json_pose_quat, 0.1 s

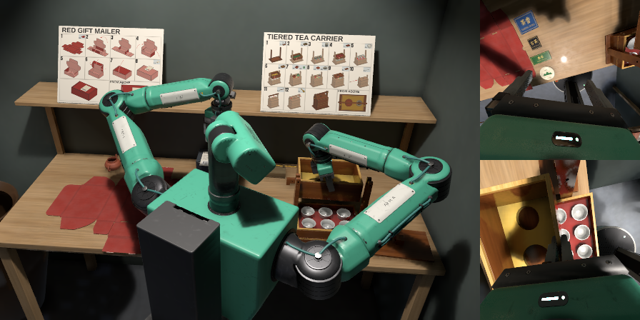R 556 -111 1008, 15 -30 -94, -90 -44 0, 7. L 423 253 1137, 0 0 -100, 0 -100 0, 110. Base. Camera -591 -434 1868, 72 43 -55, 52 -85 1
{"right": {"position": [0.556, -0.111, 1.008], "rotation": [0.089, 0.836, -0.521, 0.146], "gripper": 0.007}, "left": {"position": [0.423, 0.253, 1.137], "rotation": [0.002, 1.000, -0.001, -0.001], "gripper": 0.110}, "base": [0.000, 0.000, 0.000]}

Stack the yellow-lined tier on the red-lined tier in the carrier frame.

{"right": {"position": [0.548, -0.114, 1.009], "rotation": [0.084, 0.831, -0.530, 0.148], "gripper": 0.000}}
